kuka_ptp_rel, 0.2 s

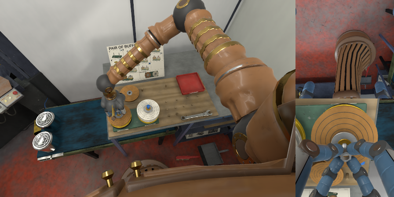R joints 12 88 -125 107 -104 58 -118, 508 49 188, 0 0 -100, 79 61 0, 16, tips 0 -17 178, 19 0 179, 0 19 178, -16 0 176. L joints 43 72 94 128 107 98 -136, -32 668 359, 0 0 -100, 82 58 0, 195, tips 0 110 179, 110 0 179, 0 -110 179, -110 0 179. Torso joints 642. Base. Head -17 60. Camera 100 -15 990, 47 -15 -87, -29 -96 0

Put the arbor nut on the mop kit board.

R: PTP_REL {A1 0.03, A2 0.21, A3 0.16, A4 0.18, A5 0.20, A6 0.12, A7 0.01}
R: GRIP(0.8)
